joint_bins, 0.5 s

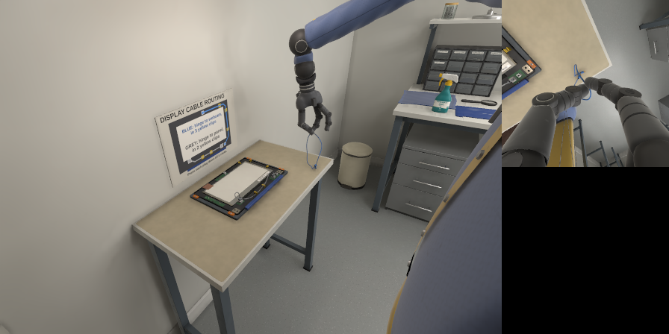R joints 110 55 -134 92 -73 8 -120, 715 -587 1000, -14 -12 -98, -44 -88 17, 17, tips 0 -5 175, 15 8 176, -15 61 178. Torso joints 845. Base. Camera 164 330 1468, 61 -59 -52, -72 -70 -5

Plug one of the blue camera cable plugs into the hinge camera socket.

113 105 126 106 135 132 93 25 128 128 128 128 128 128 128 128 128 128 128 128 128
